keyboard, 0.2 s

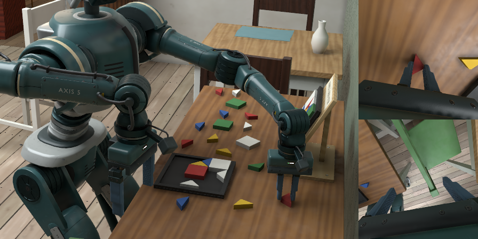R -75 598 967, 0 100 0, -42 0 -91, 110. L 297 795 1294, 0 100 0, -100 0 8, 24. Base. Camera 818, 1 41 91, 100 -2 0

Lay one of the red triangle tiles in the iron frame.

L> r3 x5
